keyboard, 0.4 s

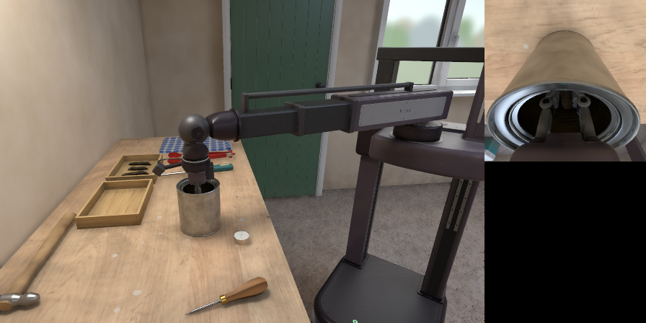R -114 376 662, 0 100 0, -16 0 99, 13. Camera 1323, 0 37 93, 100 0 0

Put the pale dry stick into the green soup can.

> z17
